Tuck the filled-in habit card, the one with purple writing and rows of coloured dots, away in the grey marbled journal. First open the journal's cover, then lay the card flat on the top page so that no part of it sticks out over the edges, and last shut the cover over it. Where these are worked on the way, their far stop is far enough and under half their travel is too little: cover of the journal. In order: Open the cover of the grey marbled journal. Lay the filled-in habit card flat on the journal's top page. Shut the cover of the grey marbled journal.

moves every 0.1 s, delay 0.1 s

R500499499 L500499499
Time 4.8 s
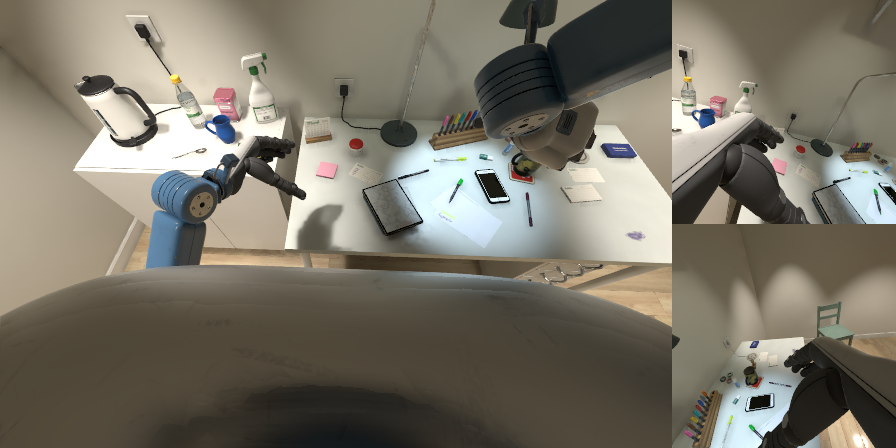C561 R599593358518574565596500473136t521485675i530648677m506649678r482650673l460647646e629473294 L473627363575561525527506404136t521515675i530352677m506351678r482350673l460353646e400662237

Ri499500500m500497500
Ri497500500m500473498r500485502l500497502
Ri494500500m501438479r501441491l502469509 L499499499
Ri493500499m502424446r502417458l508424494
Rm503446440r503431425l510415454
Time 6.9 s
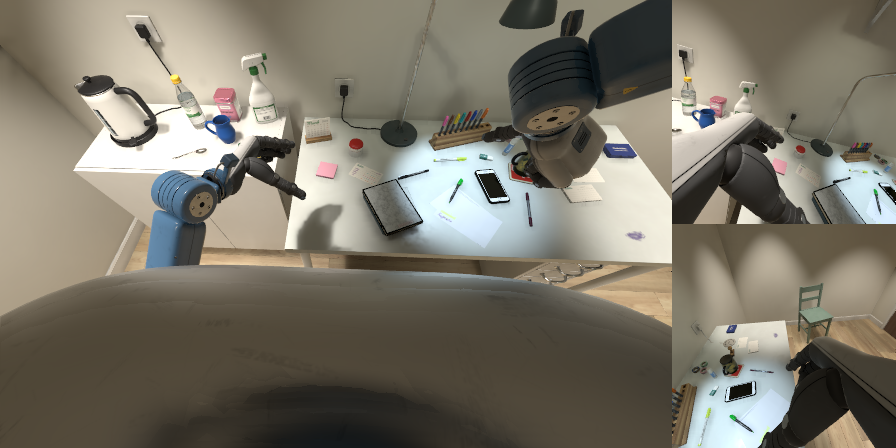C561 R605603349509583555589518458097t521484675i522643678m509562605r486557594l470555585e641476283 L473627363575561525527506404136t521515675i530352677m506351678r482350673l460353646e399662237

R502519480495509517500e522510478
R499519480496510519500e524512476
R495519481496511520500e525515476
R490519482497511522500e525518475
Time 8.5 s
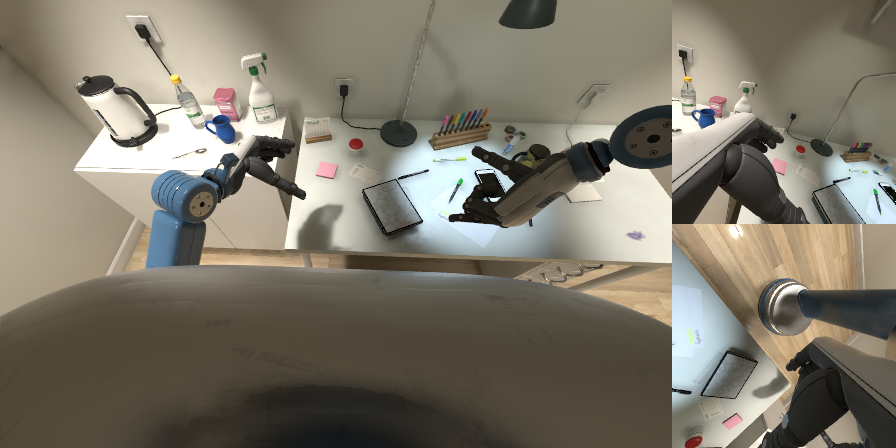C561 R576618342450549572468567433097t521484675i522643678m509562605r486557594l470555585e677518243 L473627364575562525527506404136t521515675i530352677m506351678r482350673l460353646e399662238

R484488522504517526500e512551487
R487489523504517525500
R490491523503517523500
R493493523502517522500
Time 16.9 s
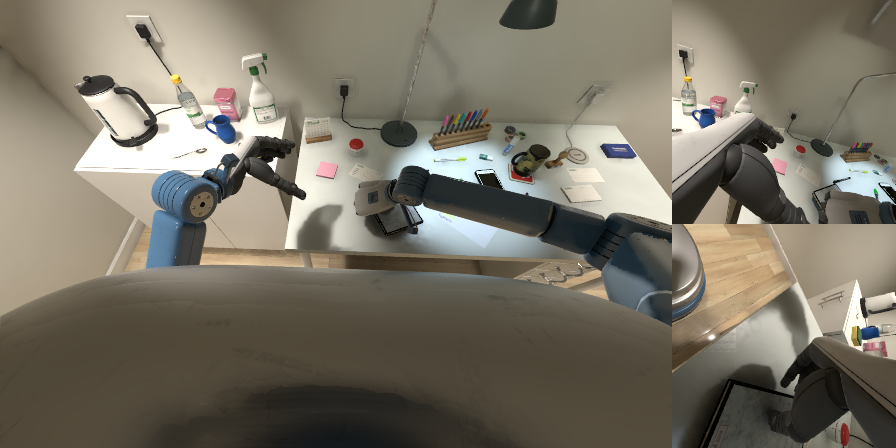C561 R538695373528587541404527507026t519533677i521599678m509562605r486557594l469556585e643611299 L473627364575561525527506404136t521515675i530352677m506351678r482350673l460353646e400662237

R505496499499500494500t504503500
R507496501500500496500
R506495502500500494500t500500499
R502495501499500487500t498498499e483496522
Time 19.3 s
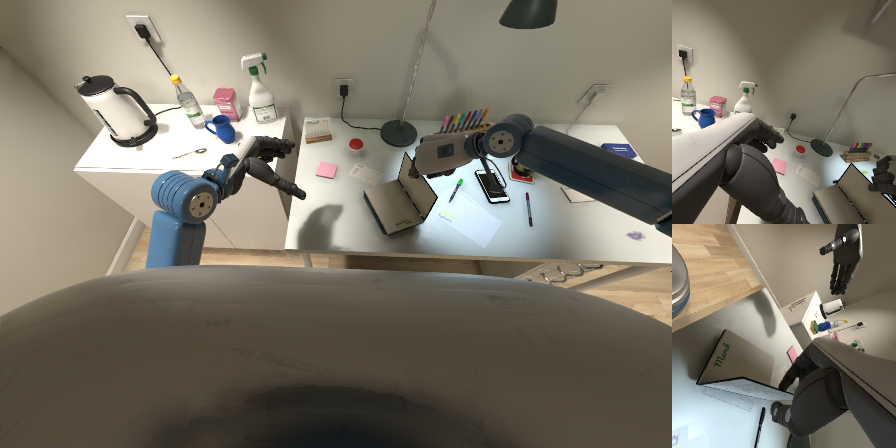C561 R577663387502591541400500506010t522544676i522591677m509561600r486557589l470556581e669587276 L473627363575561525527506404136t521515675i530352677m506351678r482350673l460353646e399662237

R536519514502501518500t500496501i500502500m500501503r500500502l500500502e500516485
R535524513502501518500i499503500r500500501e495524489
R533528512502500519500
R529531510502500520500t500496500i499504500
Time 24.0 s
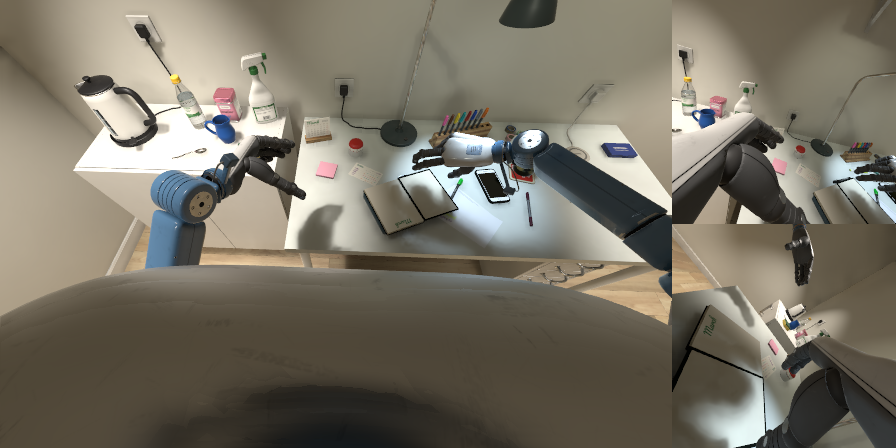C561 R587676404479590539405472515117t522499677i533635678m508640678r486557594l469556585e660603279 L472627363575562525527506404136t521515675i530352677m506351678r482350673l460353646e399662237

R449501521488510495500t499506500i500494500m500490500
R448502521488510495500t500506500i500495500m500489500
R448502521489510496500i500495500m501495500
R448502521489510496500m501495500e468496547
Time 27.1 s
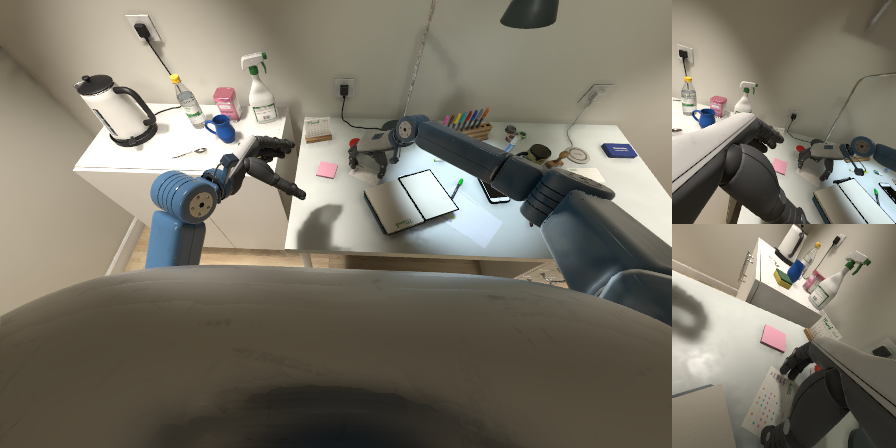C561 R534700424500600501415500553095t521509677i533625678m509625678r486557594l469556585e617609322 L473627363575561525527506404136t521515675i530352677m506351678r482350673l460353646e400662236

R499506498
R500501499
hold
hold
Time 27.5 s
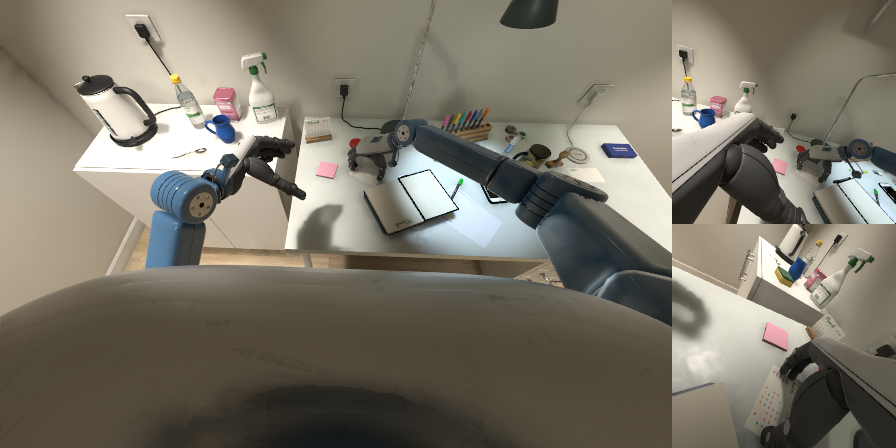C561 R533702424500600502415499553096t521508676i533625678m509625678r486557594l469556585e617610322 L473627363575561525527506404136t521515675i530352677m506351678r482350673l460353646e400662237

Rt500501500i500499500
R501502499t500505500i500497500m500498500r500500499l501500499
Rt500509500i500495500m500496500r500500496l501501496
hold
R500502498t500509500i500495500m500496500r500500496l501501496
Rt500508500i500495500m500496500r500500496l501501497
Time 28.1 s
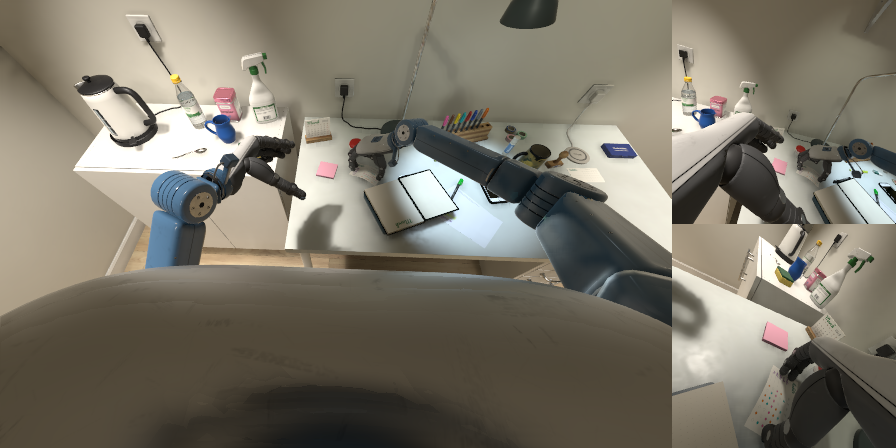C561 R533702424500600502415499553088t521512676i533622678m509621678r486557590l470557581e616610322 L473627363575561525527506404136t521515675i530352677m506351678r482350673l460353646e400662237

Rt501508500i500495500m500496500r500500496l501501497
Rt501508500i500495500m500496500r500501496l500501497
Rt501508500i500495500m500497500r500501496l500500497
Ri500495500m500497500r499501496l500501497
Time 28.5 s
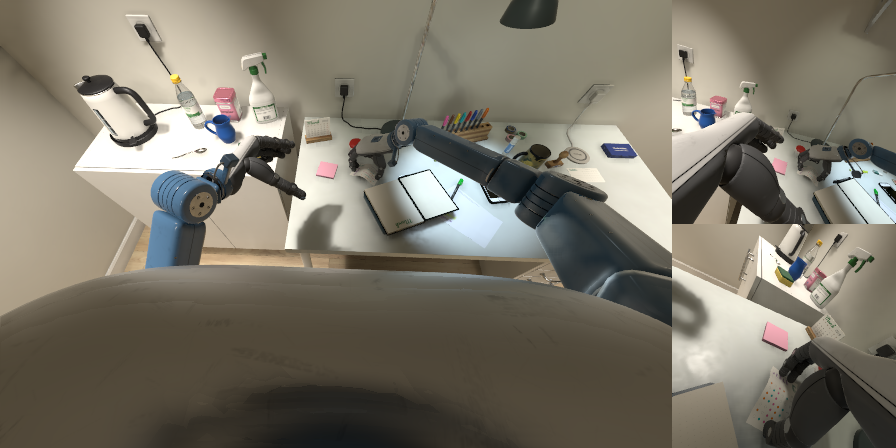C561 R533702424500600502415500553079t521517676i533618678m509617678r486557585l470558577e616610322 L473627363575561525527506404136t521515675i530352677m506351678r482350673l460353646e400662237

R501501498t500507500i500495500m500497500r499501496l500501497
R501500498t500507500i500495500m500497500l500501497
R500499498t500507500i500495500m500497500r500502498
R500498498t500506500i500496500m500496500
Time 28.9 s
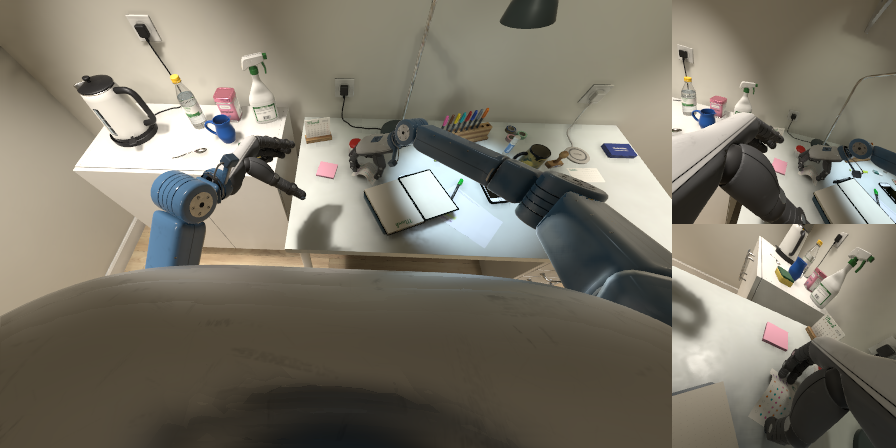C561 R533702424501600501415500553069t521523677i533613678m509613678r486558581l469559573e617610322 L473627363575561525527506404136t521515675i530352677m506351678r482350673l460353646e400662237

R500497499t500506499i500496500m500496499r500502499
Rt500505499i500496500m500495499r499502499
R500496499t500503500i500496500m500497500r499501500
R500495498t500500501r500500502l501499502
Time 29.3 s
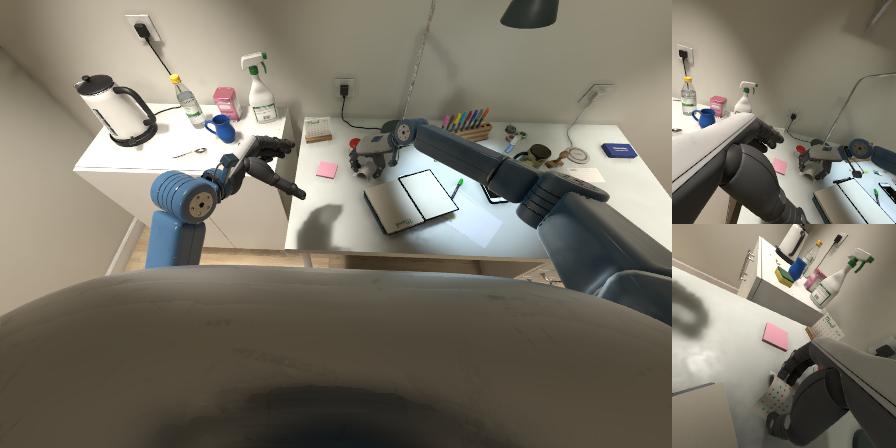C561 R533702424500600502415500553057t521530676i533607678m509608677r486561579l469559572e617610321 L473627363575561525527506404136t521515675i530352677m506351678r482350673l460353646e400662236

R500493499m500499500r500499503l501499503
R500491499i500499500m500498500r500499505l501498504
R500485499i500499500r500499505l501499504
R500479498r500499505l501499504
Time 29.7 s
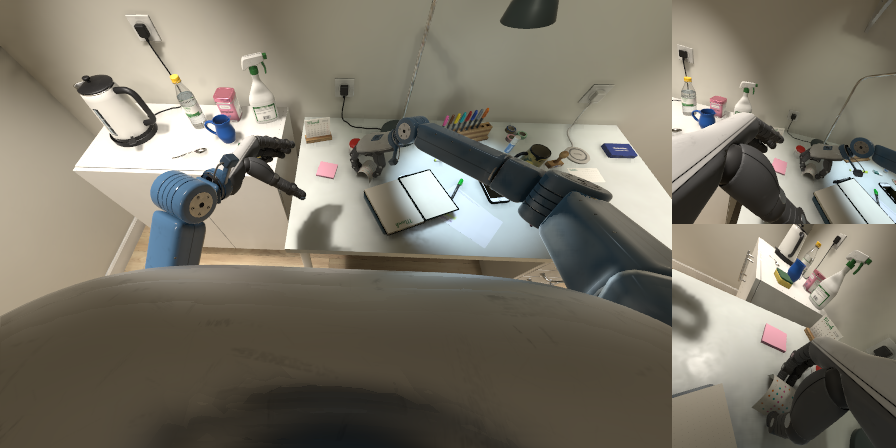C561 R533699424500600502415499553055t521529677i533605678m509606677r486559584l469557576e618608321 L473627363575561525527506404136t521515675i530352677m506351678r482350673l460353646e400662236

R500475499i500499500r500499504l501499504e505487505
R500473499r500499503
R500475499r500499503l500499502
R500481498l500500502
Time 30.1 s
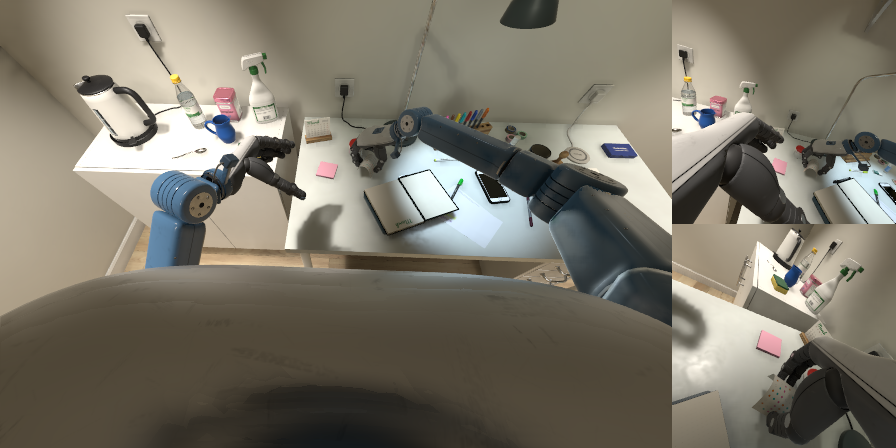C561 R533689424500600502415499553054t521529677i533604678m509605677r486558589l470556581e622603322 L473627363575561525527506404136t521515675i530352677m506351678r482350673l460353646e400662236

R501488499r500500502
hold
R500498499r500500501l501500501
hold
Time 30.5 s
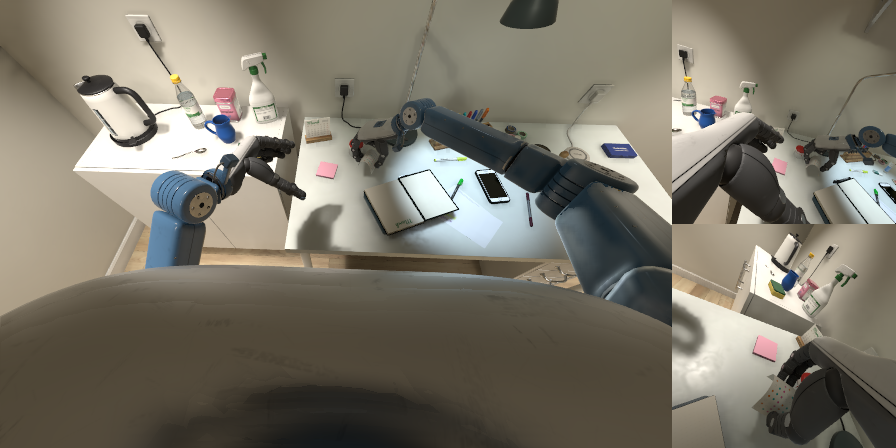C561 R533686424500600502415499553054t521529677i533604678m509605677r486558591l470556583e623602322 L473627363575561525527506404136t521515675i530352677m506351678r482350673l460353646e400662236

hold
R505498489500504500500
R510498478500509500500
R516498467500514500500r500500501
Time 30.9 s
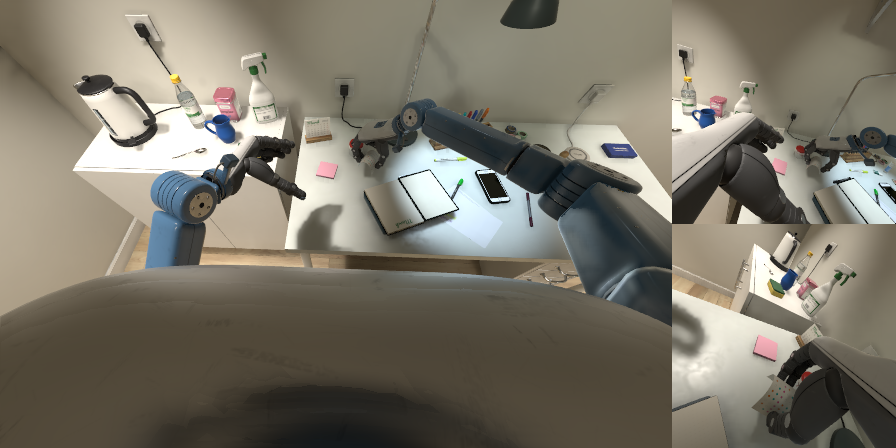C561 R535685420501600502418500558054t521529677i533604678m509605677r486558592l470556583e627602319 L473627363575561525527506404136t521515675i530352677m506351678r482350673l460353646e400662236

R518498461500516500500
R520498458500517500500
R519499457499517500500
R519498458499517500500
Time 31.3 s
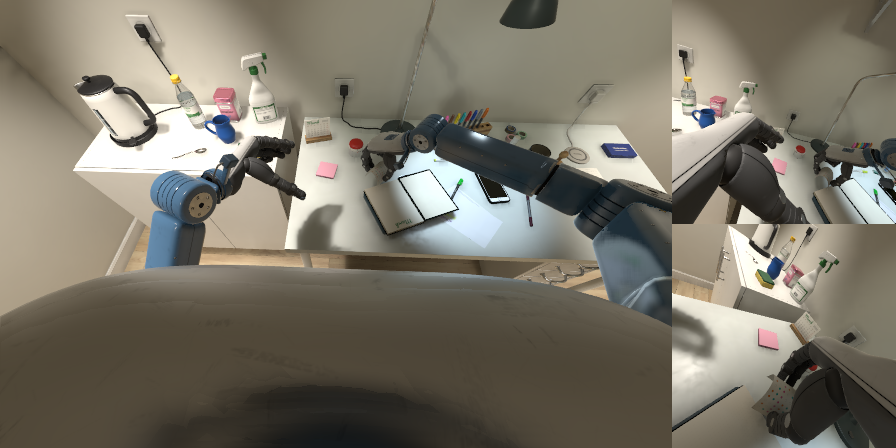C561 R543684404501600502434499575054t521529677i533604678m509605677r486558593l470556583e641603307 L473627363575561525527506404136t521515675i530352677m506351678r482350673l460353646e399662236

R518498459499517500500
R519498459499517499500
R518499460499517499500e519504471
R516506465499515499500e514505476
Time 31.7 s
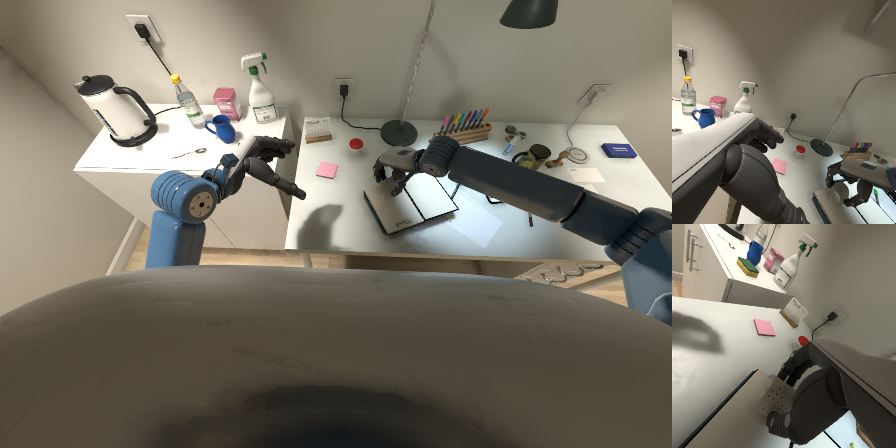C561 R550684388501600502454499589054t521529677i533604678m509605677r486558593l470556583e651606293 L473627363575561525527506404136t521515675i530352677m506351678r482350673l460353646e399662237

R513513472499512499500
R507519483
R503519493499502499500
R500514498t500498500i500502501m500501501l500500501
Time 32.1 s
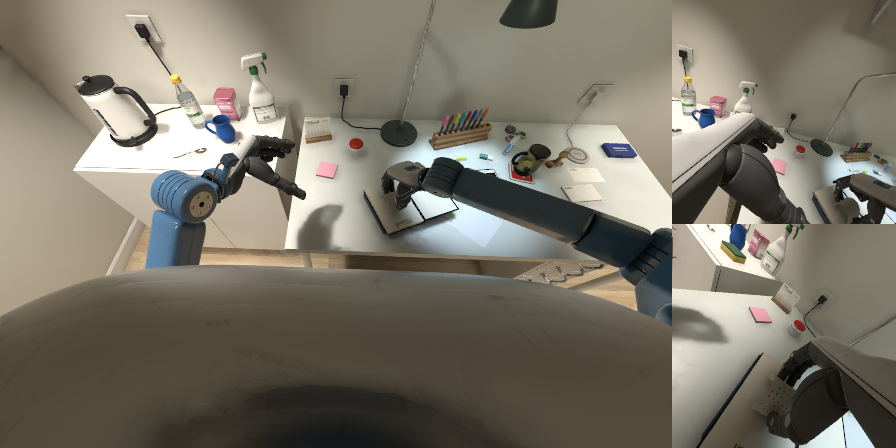C561 R554690381502600501464499593054t521529677i533604678m509605677r486558593l470556583e653609287 L473627363575561525527506404136t521515675i530352677m506351678r482350673l460353646e399662237

hold
R499501499500500500500t500494500i500505500m500504500r500499501
Rt500498500i500500499m500501500l500500501
Rt500496500i500503500m500503500r500500501
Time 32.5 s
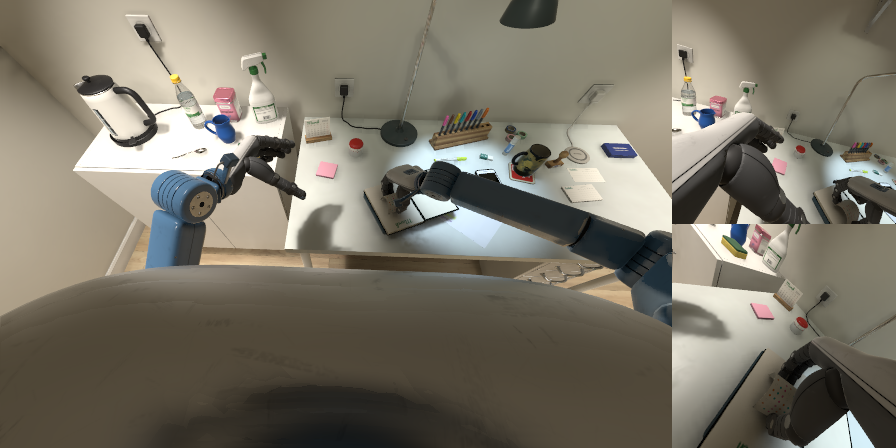C561 R554692381502600501465500594062t521525677i533608678m509608678r486557594l470556584e653610286 L473627363575561525527506404136t521515675i530352677m506351678r482350673l460353646e399662237

Rt500494500i500505500m500505500
Rt500491500i500509500m500509500
hold
Ri500504500
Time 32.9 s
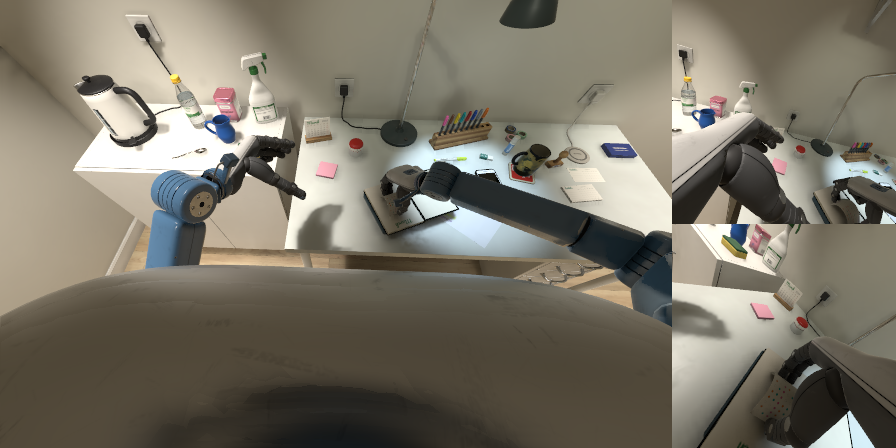C561 R554692381502600501465500593077t521517677i534616678m509616678r486557594l469556585e653610286 L473627363575562525527506404136t521515675i530352677m506351678r482350673l460353646e399662237

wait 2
Rt500499500i500501500
Rt500497500i500503500m500503500
hold
Rm500502500
Rt500499500i500501500m500501500
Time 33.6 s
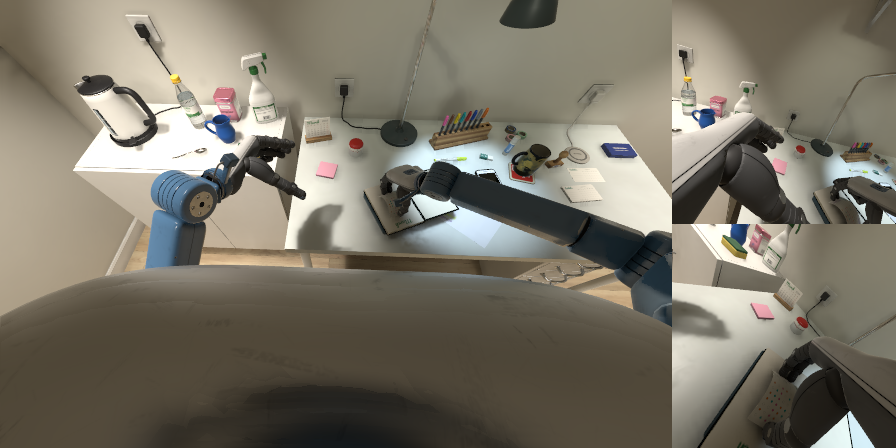C561 R554692381502600501465500593085t521513677i534620678m509620678r486557594l469556585e653610286 L473627363575561525527506404136t521515675i530352677m506351678r482350673l460353646e399662237

R500498499t500498500i500502500m500502500
R500496499
R499491499t500498500i500502500m500502500
R499487499
R499482499
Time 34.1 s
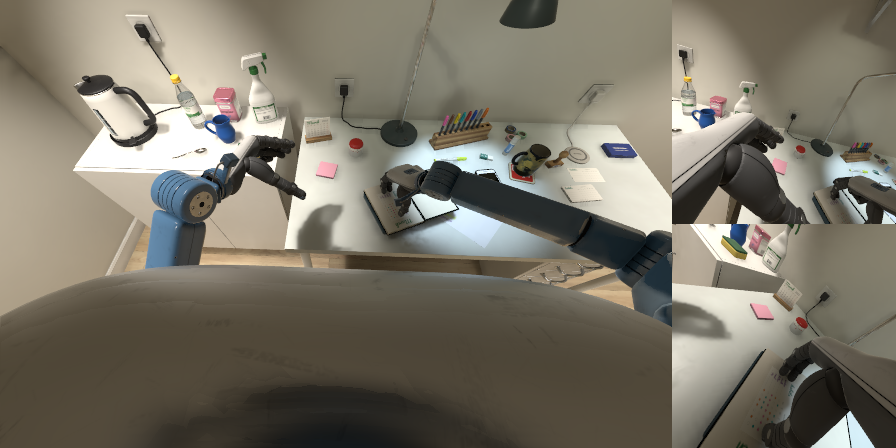C561 R554690381502600501465500593089t521511677i534622678m509622678r486557594l469556585e653609286 L473627363575561525527506404136t521515675i530352677m506351678r482350673l460353646e399662237

R500478499
R500477499
R500480499
R500489499
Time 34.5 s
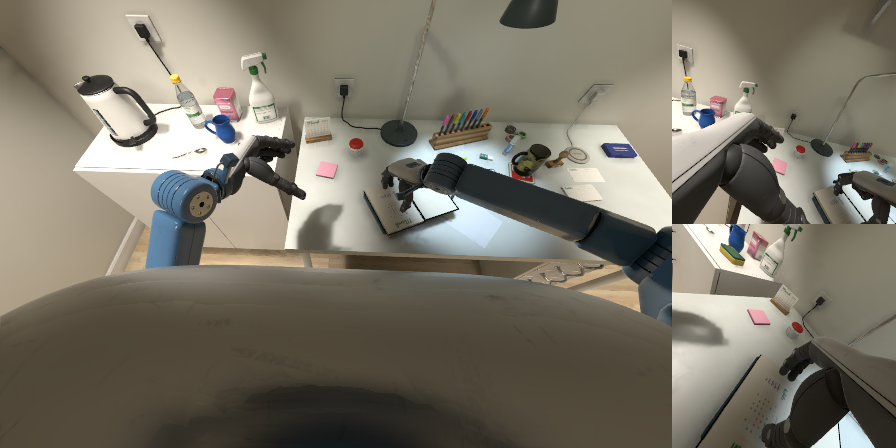C561 R554682380502600501465499594090t521511677i534622678m509622678r486557594l469556585e655606287 L473627363575561525527506404136t521515675i530352677m506351678r482350673l460353646e399662237

hold
hold
hold
hold
hold
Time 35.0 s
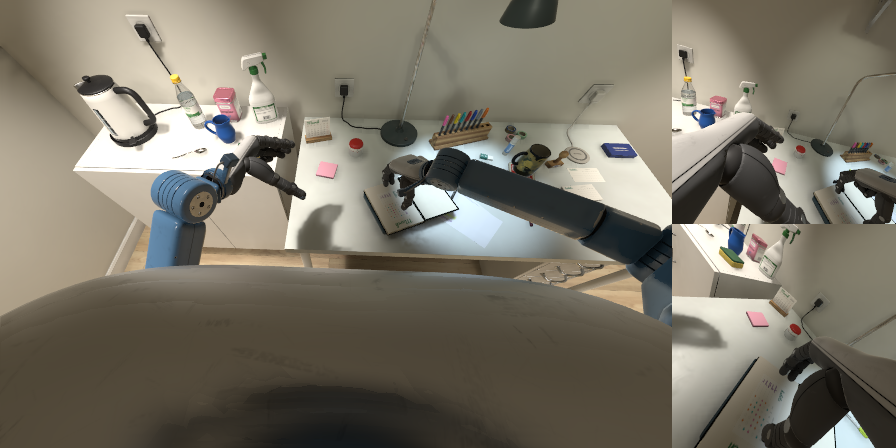C561 R554680380502600501465500593090t521511677i534622678m509622678r486557594l469556585e655605287 L473627363575561525527506404136t521515675i530352677m506351678r482350673l460353646e399662237

hold
R498498499
hold
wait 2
R507499502503496501500t500503500i500497500m500496500
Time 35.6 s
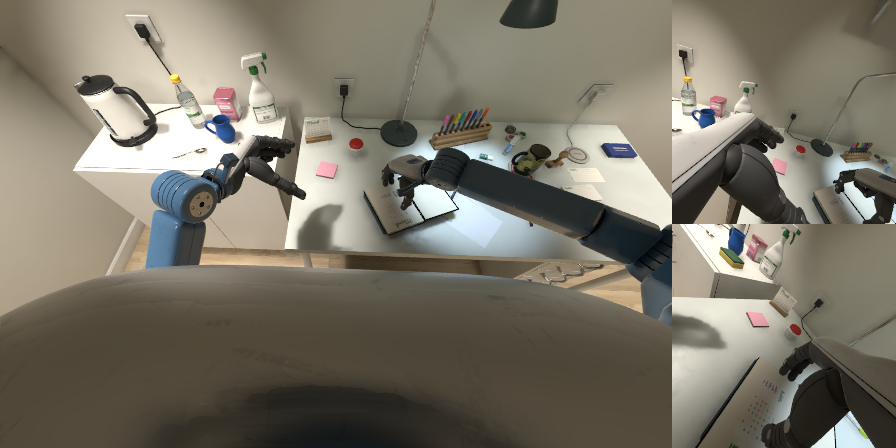C561 R554680380502600501465500593090t521511677i534622678m509622678r486557594l469556585e655605287 L473627363575561525527506404136t521515675i530352677m506351678r482350673l460353646e399662237

R515500505507492503500t500506500i500493500m500493500
R524501507510489504500t500510500i500490500m500490500e521482479
R528501508511487505500t500511500i500489500m500490500e522479478
R531501509512485506500t500510500i500489500m500489500
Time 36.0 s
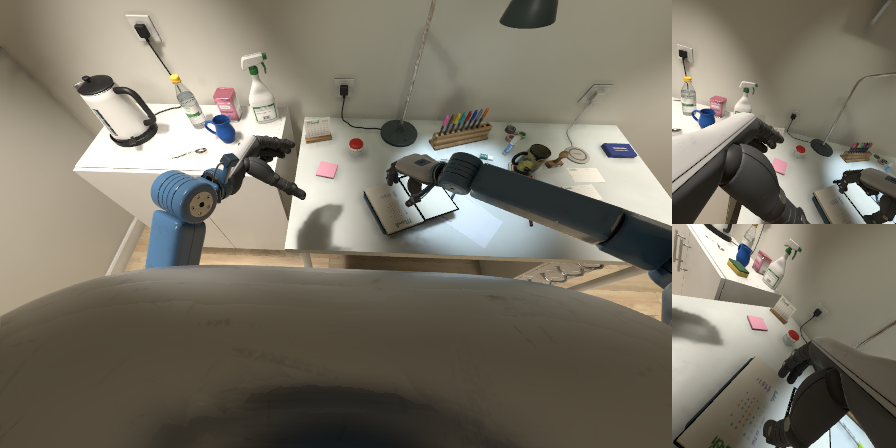C561 R561680384497599513452487587070t521521677i534612678m509612678r486557594l470556585e661600281 L473627363575561525527506404136t521515675i530352677m506351678r482350673l460353646e399662237

R530502509512485506500t500510500i500490500m500489500
R528501509511486506500t500509500i500495500m500495500
R526501508510487505500t500503500i500495500m500495500
R521500507509490504500t500503500i500496500m500496500
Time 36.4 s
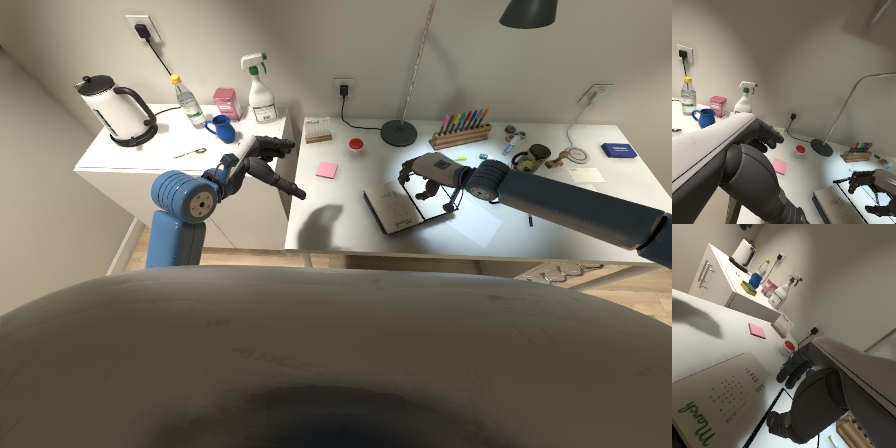C561 R572681389486596526437471572050t521531677i534602678m509602678r486557594l470556585e668590276 L473627363575562525527506404136t521515675i530352677m506351678r482350673l460353646e399662237

R513500504506494503500i500499500m500499500
R507500502503497502500t500506499i500497499m500498499r500500497l501500498
R505500501502498501500t500502500i500499500m500499500r499500500l501500500
R503500501502497501500t500503500i500498500m500498500r499500500
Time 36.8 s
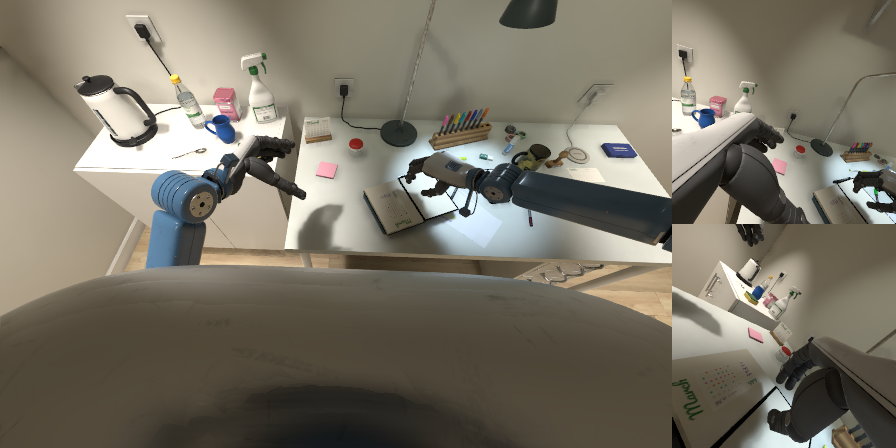C561 R576681391481593531433465566043t521534676i534599678m509599677r486557593l470556584e669584277 L473627363575562525527506404136t521515675i530352677m506351678r482350673l460353646e399662237

R502500501502497501500t500499500i500500501m500500501r500500501
R505499502502497501500
R507499501502498501500t500499500
R508498502502498500500e495476519
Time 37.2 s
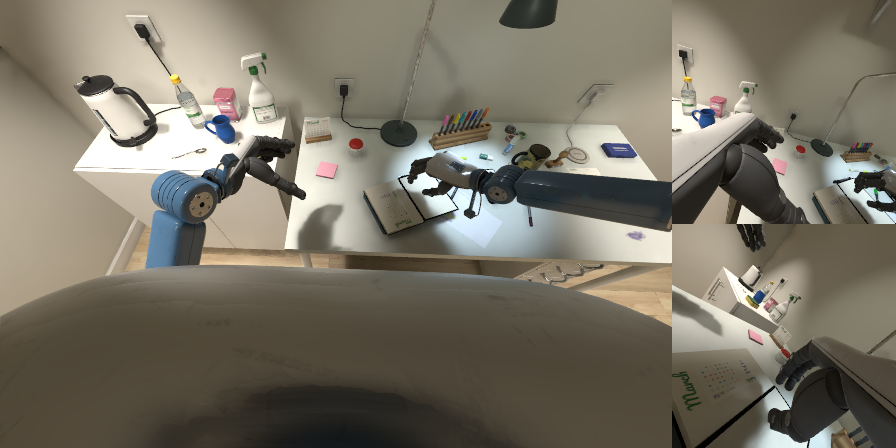C561 R578681392478591534431460561043t521534677i534599679m509599678r486557594l470556585e669572285 L473627363575562525527506404136t521515675i530352677m506351678r482350673l460353646e399662237

R506500500501498500500
R506498502503496501500
R515500505506492502500e492484519
R523500510510488504500e492493516
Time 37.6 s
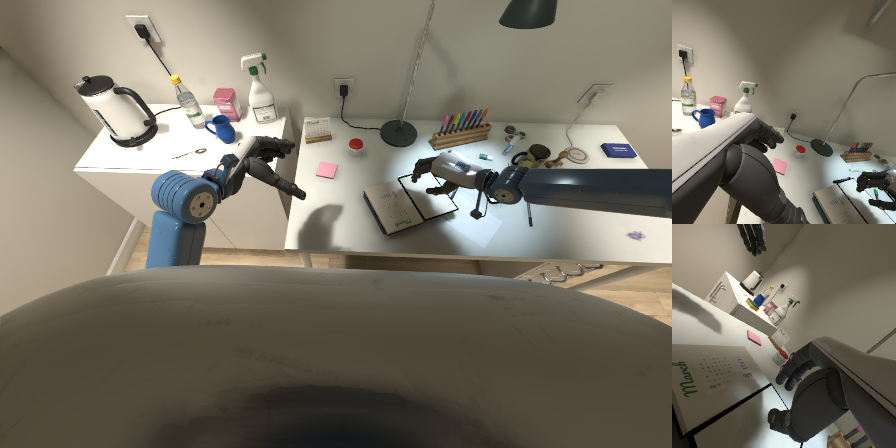C561 R582681393474589537429456554043t521534677i534599679m509599678r486557594l470556585e667565290 L473627363575562525527506404136t521515675i530352677m506351678r482350673l460353646e399662237

R529502511511486505500e492504513
R529503511511485505500e491516512
R529503511511485505500e490524510
R529503512512485505500e487531512
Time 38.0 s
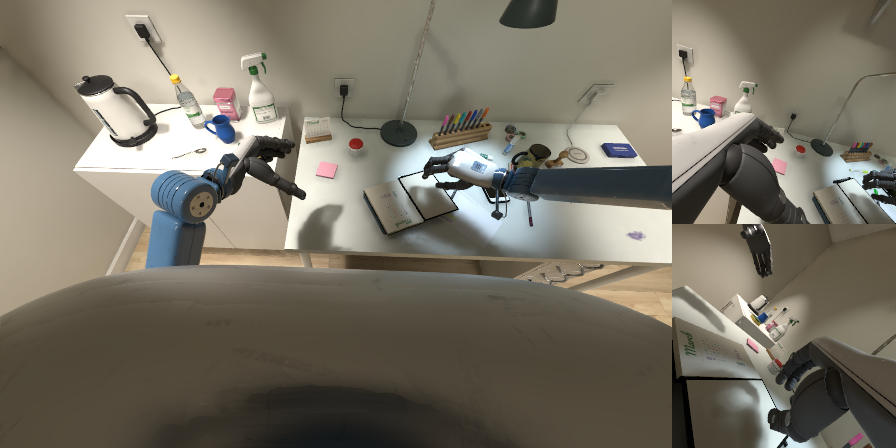C561 R593682398459580544423444531043t521534677i534599679m509599678r486557594l470556585e664569294 L473627363575562525527506404136t521515675i530352677m506351678r482350673l460353646e399662237

R529508512512485504500e481534518
R527515512511487504500
R519525509507491503500
R509532505504495501500
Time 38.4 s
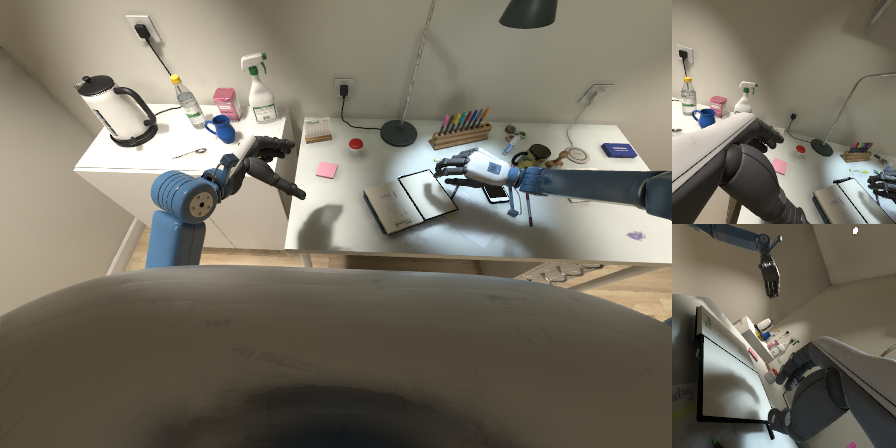C561 R603685402447571546423436509043t521534677i534599679m509599678r486557594l470556585e659579299 L473627363575562525527506404136t521515675i530352677m506351678r482350673l460353646e399662237

R498527501
R491517497
R487507494
R486500493 L499499498
